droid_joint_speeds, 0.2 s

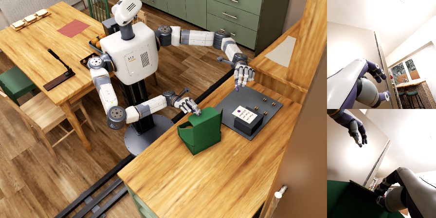R joints 76 15 -101 105 -36 -93 104, 611 50 238, 95 9 -29, 30 -4 95, 0, tips 14 38 124, 24 51 126, 9 54 126, -11 43 56, -22 41 51. L joints 78 52 -64 84 8 8 92, 726 194 421, 63 -71 -31, -41 3 -91, 27, tips 15 -26 125, 24 -68 125, 6 -68 125, -10 -40 66, -21 -39 59. Torso joints 660. Base. Camera 1327 -473 1288, -60 29 -74, 54 83 -12

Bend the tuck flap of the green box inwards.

[0.00, 0.00, 0.00, 0.01, 0.00, 0.00, 0.00, 1.00, 0.010, -0.001, 0.001, 0.000, 0.000, 0.000, 0.000, 0.000, 0.000, 0.000, 0.000, 0.000, 0.000, 0.000, 0.000, 0.03, 0.25, 0.14, 0.54, 0.63, -1.08, -0.59, 0.72, 0.000, 0.000, 0.000, 0.000, 0.000, 0.000, 0.000, 0.000, 0.000, 0.000, 0.000, 0.000, 0.000, 0.000, 0.000, 0.000, 0.000, 0.000, 0.00]
